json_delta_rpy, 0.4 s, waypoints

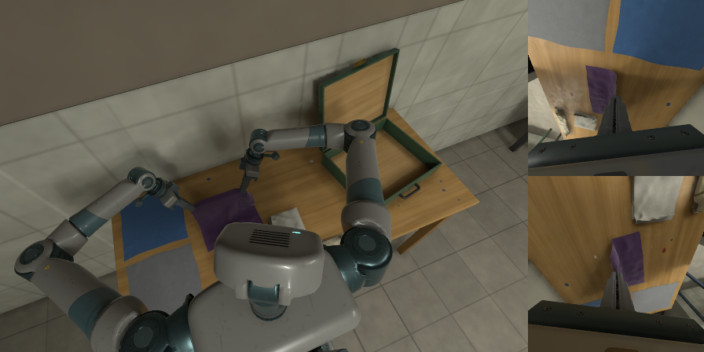R 563 -77 159, -9 38 -92, -93 29 21, 3. L 565 147 160, -10 -38 -92, 94 27 -21, 3. Base. Camera -27 19 1168, 51 -17 -84, -37 -93 -4

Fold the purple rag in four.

{"right": {"position": {"x": 35.6, "y": -1.3, "z": -31.4}, "rotation": {"roll": -0.5, "pitch": -0.8, "yaw": -1.4}, "grip": 0.03}, "left": {"position": {"x": 36.1, "y": 1.2, "z": -31.8}, "rotation": {"roll": 0.2, "pitch": -1.1, "yaw": 1.3}, "grip": 0.03}, "base": {"forward": 0.1, "left": -0.6, "turn_left": 0.0}}
